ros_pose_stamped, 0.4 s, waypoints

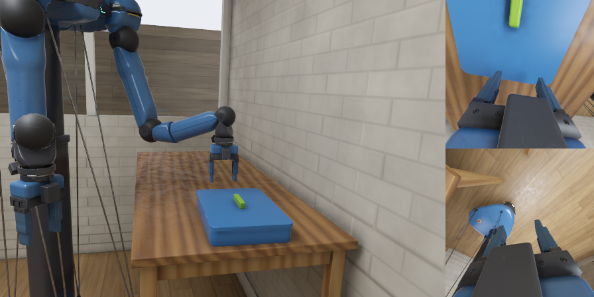R 325 -398 106, 0 0 -100, 0 -100 0, 62. L 520 199 111, 1 0 -100, -84 -54 -1, 75. Base. Camera 931 -890 434, -35 92 -18, 93 36 4
right_pose: {position: {x: 0.3247, y: -0.3980, z: 0.1063}, orientation: {x: -1.000, y: 0.001, z: 0.001, w: 0.001}}
right_gripper: {position: 0.0625}
left_pose: {position: {x: 0.5202, y: 0.1993, z: 0.1111}, orientation: {x: -0.879, y: 0.478, z: -0.004, w: 0.001}}
left_gripper: {position: 0.0747}
base: {forward: 0.0000, left: 0.0000, turn_left: 0.000}

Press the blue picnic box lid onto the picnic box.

right_pose: {position: {x: 0.3247, y: -0.3981, z: 0.1062}, orientation: {x: -1.000, y: 0.001, z: 0.001, w: 0.001}}
left_pose: {position: {x: 0.4995, y: 0.2208, z: 0.1110}, orientation: {x: -0.879, y: 0.477, z: -0.001, w: 0.001}}
left_gripper: {position: 0.0800}
base: {forward: 0.0000, left: -0.0002, turn_left: 0.000}
